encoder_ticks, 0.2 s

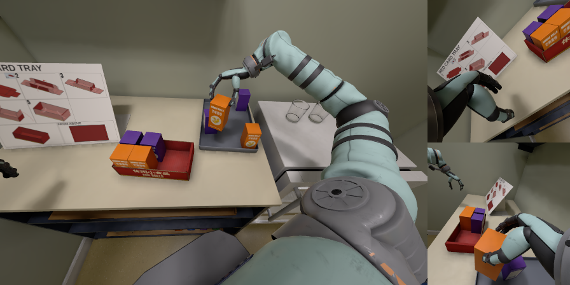R joints 47 83 -20 97 150 -84 23, 469 -285 239, -29 47 -83, 81 58 4, 52, tips 13 6 105, 18 71 106, 4 71 105. L joints 45 85 -26 121 98 -77 51, 477 289 162, 0 0 -100, -94 35 0, 49, tips 13 -9 104, 17 -71 105, 3 -70 105. Torso joints 232. Base. Head -30 43. Camera 136 -42 503, 53 -37 -76, -50 -86 7
2579,2987,1820,3153,3753,1089,2310,52,13,6,105,18,71,106,4,71,105,2558,3013,1754,3428,3162,1171,2628,49,13,-9,104,17,-71,105,3,-70,105,232,0,0,2048,1704,2536

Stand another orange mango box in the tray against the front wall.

2633,2931,1780,3200,3716,1108,2341,37,13,14,104,18,65,106,4,68,105,2556,3012,1753,3427,3160,1173,2626,49,12,-9,104,17,-70,105,3,-70,105,233,0,0,2048,1705,2536
